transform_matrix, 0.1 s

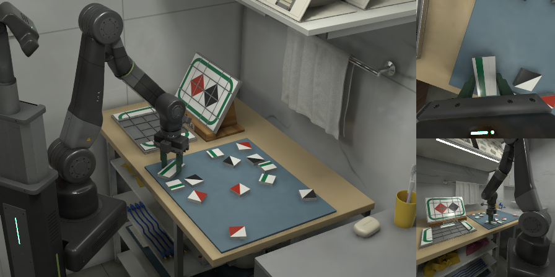R 324 -210 30, 0 0 -100, -9 -100 0, 48. Base. Camera -1330 -1089 1215, 79 36 -50, 42 -91 2
matrix: 0.996 -0.090 0.000 0.324 -0.090 -0.996 0.004 -0.210 -0.001 -0.004 -1.000 0.030; gripper: 0.048
base: 0.000 0.000 0.000

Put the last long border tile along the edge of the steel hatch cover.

matrix: 0.997 -0.073 -0.001 0.328 -0.073 -0.997 0.005 -0.205 -0.001 -0.005 -1.000 0.048; gripper: 0.038
